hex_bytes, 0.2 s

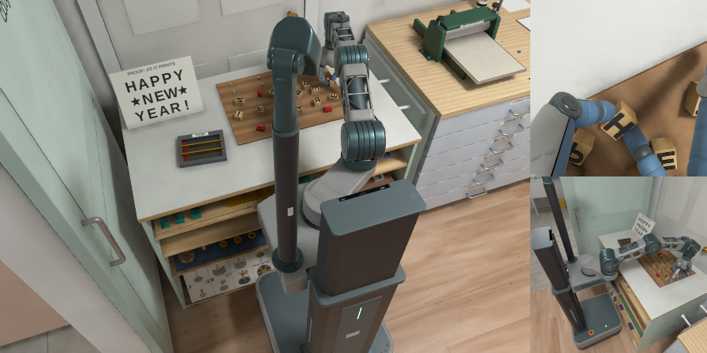R 206 1172 1415, 0 100 0, -81 0 -58, 18, tips 0 -18 156, 118 0 144, 0 20 157, -117 0 144. Base. Camera 1206, -4 78 62, 100 5 0

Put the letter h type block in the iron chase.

801800783800800800FB18008008007C880082380080080083A800824800800800
